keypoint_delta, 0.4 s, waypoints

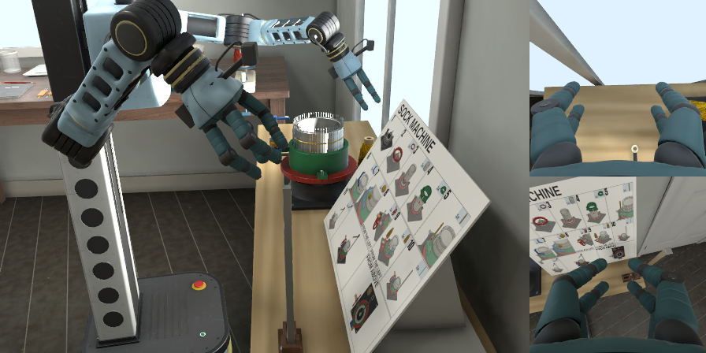R -10 267 644, 64 76 -9, -20 5 -98, 27, tips 19 -22 131, 19 22 131, -19 22 131, -19 -21 131. L 263 413 1387, 55 83 -2, -4 -1 -100, 100, tips 19 58 131, 19 -58 131, -19 -58 131, -19 58 131. Base. Camera 1321, -2 42 91, 100 4 0

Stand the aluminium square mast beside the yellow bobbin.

R461550413502494516519490523t499500500i500500500m500500499r500500500 L500500500501500504500500495t500500500i500500500m500500500r500500500 B500500500
